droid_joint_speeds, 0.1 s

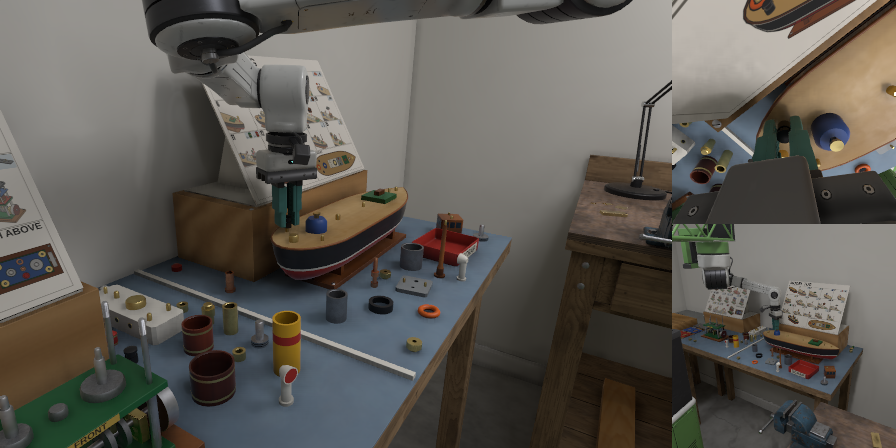R joints -34 83 107 106 -78 -75 -35, 711 -140 125, 0 0 -100, -64 -77 0, 16. Torso joints 553. Base. Camera 397 559 376, 29 -90 -32, -95 -31 3

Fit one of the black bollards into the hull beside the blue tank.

[0.01, -0.01, 0.00, -0.02, 0.00, 0.00, 0.01, 0.90, 0.000, 0.000, 0.000, 0.00]
